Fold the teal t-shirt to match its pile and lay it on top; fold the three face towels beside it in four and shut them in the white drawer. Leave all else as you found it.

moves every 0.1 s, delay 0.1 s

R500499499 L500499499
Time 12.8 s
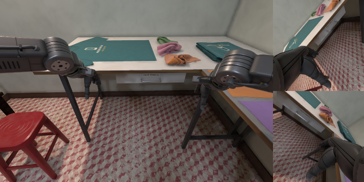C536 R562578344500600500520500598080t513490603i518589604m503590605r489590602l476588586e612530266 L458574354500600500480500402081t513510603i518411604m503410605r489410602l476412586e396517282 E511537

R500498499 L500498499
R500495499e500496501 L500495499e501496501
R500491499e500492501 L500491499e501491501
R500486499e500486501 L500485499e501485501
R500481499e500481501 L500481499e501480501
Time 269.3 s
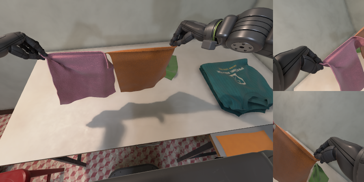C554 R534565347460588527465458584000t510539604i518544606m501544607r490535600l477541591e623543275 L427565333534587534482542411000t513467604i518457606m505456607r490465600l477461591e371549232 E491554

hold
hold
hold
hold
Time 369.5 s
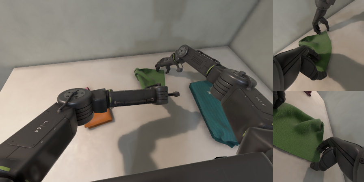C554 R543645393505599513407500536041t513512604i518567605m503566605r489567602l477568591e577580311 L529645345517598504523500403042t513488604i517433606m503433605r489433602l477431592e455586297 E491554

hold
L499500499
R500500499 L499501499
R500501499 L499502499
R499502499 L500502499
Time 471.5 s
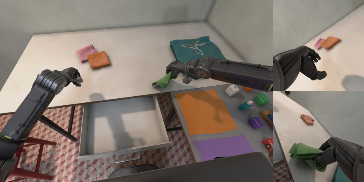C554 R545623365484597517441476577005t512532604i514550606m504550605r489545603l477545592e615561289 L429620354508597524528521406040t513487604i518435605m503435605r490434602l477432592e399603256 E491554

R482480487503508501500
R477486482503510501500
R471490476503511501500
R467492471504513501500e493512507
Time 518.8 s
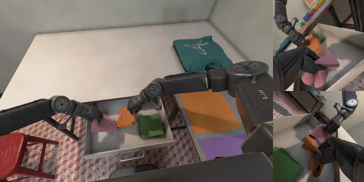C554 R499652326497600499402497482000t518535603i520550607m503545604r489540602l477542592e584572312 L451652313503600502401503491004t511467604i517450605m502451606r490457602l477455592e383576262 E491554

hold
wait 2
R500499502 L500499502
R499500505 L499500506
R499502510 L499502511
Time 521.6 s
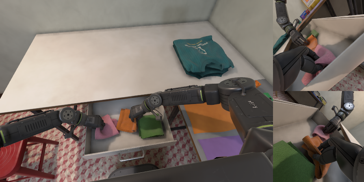C554 R500668322491600499402491482000t518535603i520550607m503545604r489540602l477542592e583584307 L450669309505600502401505491004t511467604i517450605m502451606r490457602l477455592e387584261 E491554

R499486499500500498500t495493500i498505499m500511501r499518502l498517501 L504486500500499503500t502503499i501496499m501493499r499485501l499489501
R500481499501500497500t494477501i499516499m500521501r500525501l499524500 L504482499500499505500t501519501i501486501m501487500r500482500l501483500
R500477500501501497500t495475501i499515499m500519500r501518500l501520499e500477510 L502478499t501521501i501485501m501487500r500485500l500485500
R501476499t497480500i500514499r501508499e502478508 L500476499t500518500i500489500m500490500r500491500l501491499
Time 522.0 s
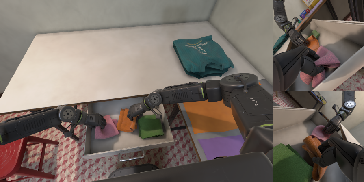C554 R500664322493600499402493482025t514522604i518559606m503560605r489561604l475562593e583581309 L451664309501600502401501490023t512477604i518441605m503441605r490442602l476441593e386582262 E491554

R502475499500501499500t499493500i500506500r500505499l502505499 L499475499500499501500t500507500i500496500r500494500l500494499
R503475499500502500500t500499500i500502500m500501500 L498474499t500501500
R504475500500503500500 L497474498500498500500
R505477500500504500500 L497475498500498500500i500501500
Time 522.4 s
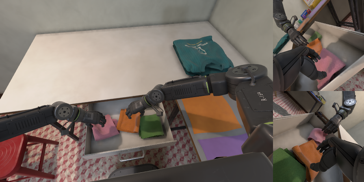C554 R501656322494600499401494484044t512510604i518568605m503568605r489568602l477569592e585574311 L451656309500600502401500489041t512488605i518434606m503434605r490435602l477433592e384578261 E491554

R506479500499504500500 L496478498500497500500e493486496
R506481500499504500500 L496481499500497500500
R507483500500504500500 L495484499500497500500
R508485500500505500500 L495486499500497500500
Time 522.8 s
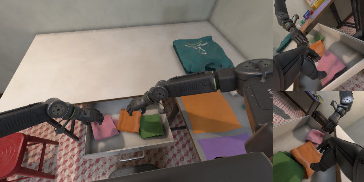C554 R502649323494600499401494488044t512511604i518568605m503568605r489568602l477569592e588569311 L449649309500600502401500485040t513487605i518435606m503434605r490434602l477433592e381573259 E491554

R508486499500505500500 L494487498500496499500
R509487499500506501500e509489497 L494488498500496499500
R511488499500506501500 L494488499500496499500
R512488499500507501500 L494489499499496499500
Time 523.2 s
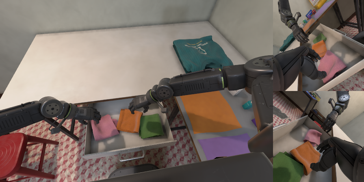C554 R505644323494600500400494495044t512511604i518568605m503568605r489568602l477569592e592565310 L447645309500600502402501481040t513487605i518435606m503434605r490434602l477433592e379570256 E491554

R514489499500508501500 L493490499499496499500
R515489499500508501500 L492491498500496499500
R516491498500509502500 L492492498500495498500
R516492498500509502500 L491493499500495498500
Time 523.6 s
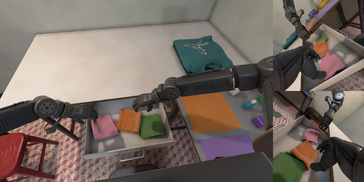C554 R510641323493600500400493504044t512511604i518568605m503568605r489568602l477569592e597562307 L445641308502600502403502476040t513487605i518435606m503434605r490434602l477433592e377568253 E491554

R517493499500510502500 L491494499500495498500
R517494499500510502500 L491495499500495498500
R516496499500509502500 L492497499500495498500
R513498498500507501500 L494498499
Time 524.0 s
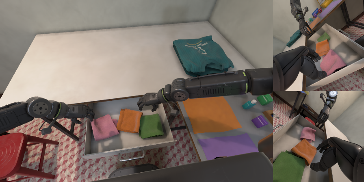C554 R515638323490600501402490515044t512511604i518568605m503568605r489568602l477569592e604561302 L442639308504600502405504471040t513487605i518435606m503434605r490434602l477433592e376567250 E491554

L496499499500498499500
hold
hold
hold
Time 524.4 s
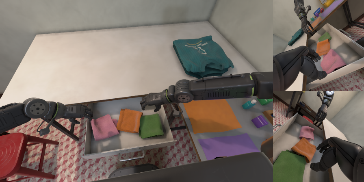C554 R518638323490599502403490520044t512511604i518568605m503568605r489568602l477569592e607562299 L440639308505600502405506468040t513487605i518435606m503434605r490434602l477433592e375566248 E491554

R501499499
hold
L503501501500499500500t500499500i500501500m500501500r500501500
L506503504501498501500
L511507510501497501500
L516512515502496502500
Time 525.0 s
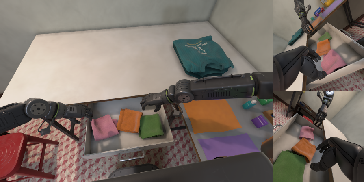C554 R518638323490599502403490520044t512511604i518568605m503568605r489568602l477569592e607562298 L441640309505600502406506467039t513487605i518435606m503435605r490435602l477433592e376567249 E491554

L520516518502495502500
L521519518502495502500
L519520517502495502500
L518521516502495502500
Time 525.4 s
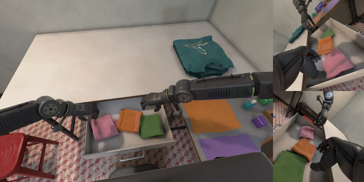C554 R518638323490599502403490520044t512511604i518568605m503568605r489568602l477569592e607562298 L447645315503600504407504463039t513486605i518435606m503435605r490435602l477433592e379571256 E491554

L516523515502496502500
L515525515502496502500e516515521
L514527514502497502500
L512528513502497501500
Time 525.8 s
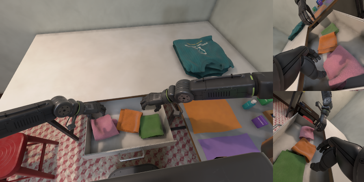C554 R518638323490599502403490520044t512511604i518568605m503568605r489568602l477569592e607562298 L452653320500600505409503458039t513486605i518436606m503435605r490435602l477433592e384576263 E491554

L510530510501498501500
L506530506501498501500
L503529503
L501524501
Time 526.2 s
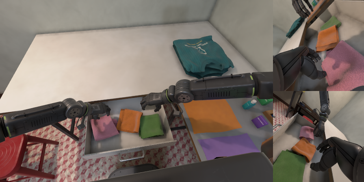C554 R518638322490599502403490520044t512511604i518568605m503568605r489568602l477569592e607562298 L455663324499600506410502455039t513486605i518436606m503435605r490435602l477433592e389582268 E491554

L500517499
L500509499
hold
hold
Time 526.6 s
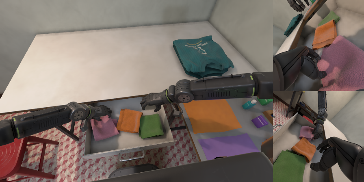C554 R518638322490599502403490520044t512511604i518568605m503568605r489568602l477569592e607562298 L456670325498600507411502455039t513486605i518436606m503435605r490435602l477433592e392586268 E491554

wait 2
L500500500
L500501500
L500502499
L500502499
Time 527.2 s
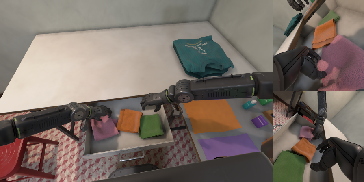C554 R518638322490599502403490520044t512511604i518568605m503568605r489568602l477569592e607562298 L456670325498600507411502455039t513486605i518436606m503435605r490435602l477433592e392586269 E491554

L501503499
hold
L500503499
hold
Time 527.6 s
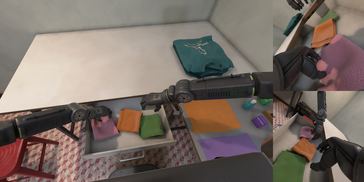C554 R518638322490599502403490520044t512511604i518568605m503568605r489568602l477569592e607562298 L456671325498600507411502455039t513486605i518436606m503435605r490435602l477433592e392586269 E491554

L500502499t500499500
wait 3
Lt500495500i500505500m500505500r500505500l500506500
L500501500
Lt500495500i500506500m500505500r500505500l500505500
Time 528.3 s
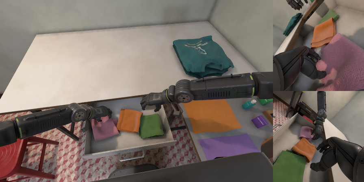C554 R518638323490599502403490520044t512511604i518568605m503568605r489568602l477569592e607562298 L456672325498600507411501455037t513486605i518437606m503436605r490436602l477434592e393587269 E491554

Lt500495500i500506500m500505500r500505500l500505500
L501502499t500495500i500506500m500505500r500506500l500505500
Lt500495500i500507500m500505500r500506500l500505500
Lt500494500i500507500m500505500r500506500l500505500
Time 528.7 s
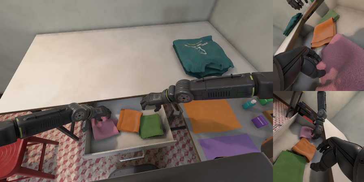C554 R518638323490599502403490520044t512511604i518568605m503568605r489568602l477569592e607562298 L455672325498600507411501455027t512482605i518443606m503443605r490443602l477442592e393587269 E491554

L500501499t501493499i500507499m500505500r500506500l500505500
Lt501493499i500508499m500505500r500506500l500505500
Lt501493499i500507499m500505500r500506500l500505500
Li500506500m500505500r500506500l500505500
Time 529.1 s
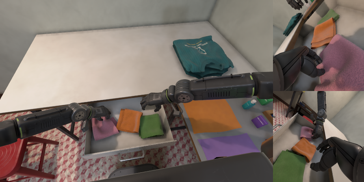C554 R518638323490599502403490520044t512511604i518568605m503568605r489568602l477569592e607562299 L456672325498600507411501455017t512479605i518450606m503449605r490451603l477448592e393587269 E491554

L500502498t501499500i500507500m500505500r500506500l500505500
Li500508499m500506500r500506499l500505500
L500502498i500509498m500506500r500505499l500505500
Li499503499m500507499l500505500
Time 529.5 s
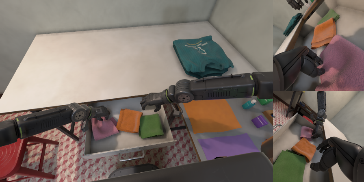C554 R518638323490599502403490520044t512511604i518568605m503568605r489568602l477569592e607562298 L456672326498600507411502455013t512479605i518454607m503454606r489458602l477454592e393587269 E491554

Lt501495499i499503499r500502500l500505500
Lt502483496i498509496m501504497
Lt503472490i498516493m501507495
Lt504465485i498519490m501509494
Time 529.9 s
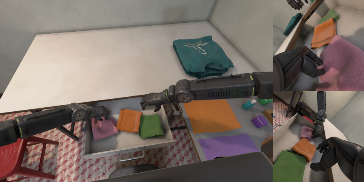C554 R518638323490599502403490520044t512511604i518568605m503568605r489568602l477569592e607562298 L456672325498600507411502455009t512479605i518457606m503458606r489462602l476460592e393587269 E491554

Li498519491
hold
hold
Lt505468486i497520490m500510496
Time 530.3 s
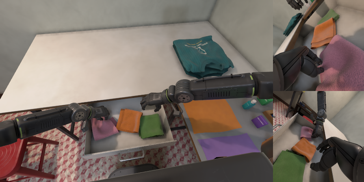C554 R518638323490599502403490520044t512511604i518568605m503568605r489568602l477569592e607562298 L456672325498600507411502455004t511475604i518458606m504458605r489462602l477460592e393587269 E491554

L500502499
Lm500510495
Lt505467486
hold
Lt505467485
Lm499510495
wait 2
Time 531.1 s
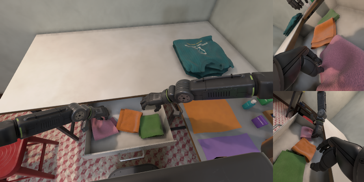C554 R518638323490599502403490520044t512511604i518568605m503568605r489568602l477569592e607562298 L456672326498600507411502455004t511474604i519458606m506459606r489462602l477460592e393587269 E491554

hold
L500499498
L501497497
L502493497
L503489497500501500500
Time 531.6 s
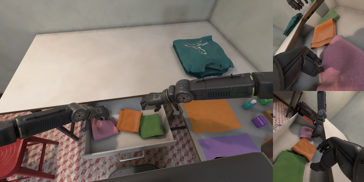C554 R518638323490599501403490520044t512511604i518568605m503568605r489568602l477569592e607562298 L456671325498600507411502455004t511474604i519458606m507459606r489462602l477460592e393587269 E491554

L505487497500503500500
L506487497500504500500
L507490497500504500500
L506492497500504500500
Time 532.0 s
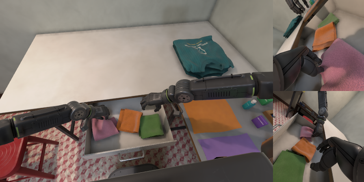C554 R518638322490599502403490520044t512511604i518568605m503568605r489568602l477569592e607562298 L457668324498600507409502458003t511474604i519458606m507459606r489462602l477460592e392585269 E491554

L504495498
hold
hold
hold
L503499499500501500500
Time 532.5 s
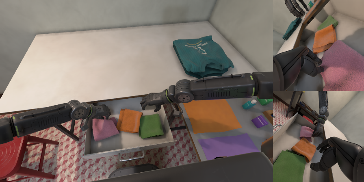C554 R518638322490599502403490520044t512511604i518568605m503568605r489568602l477569592e607562298 L459666324499600507408502460003t511474604i519458606m507459606r489462602l477460592e392584269 E491554

L506500499500502500500
L509500499500503500500
L511501498500504500500
L511501498500504500500
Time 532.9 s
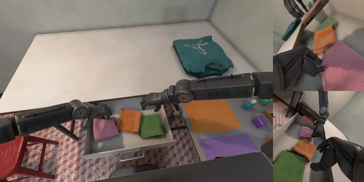C554 R518638322490599502403490520044t512511604i518568605m503568605r489568602l477569592e607562298 L460666324499600507407501462003t511474604i519458606m507459606r489462602l477460592e392585270 E491554

L510503498
L507506498500502500500
L506509498500502500500
L504510499
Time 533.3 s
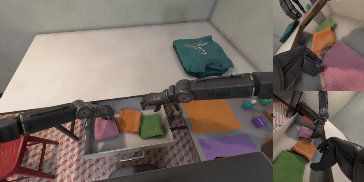C554 R518638322490599502403490520044t512511604i518568605m503568605r489568602l477569592e607562298 L463668324499600507406501465003t511474604i519458606m507459606r489462602l477460592e394586272 E491554

L502509499
hold
hold
hold
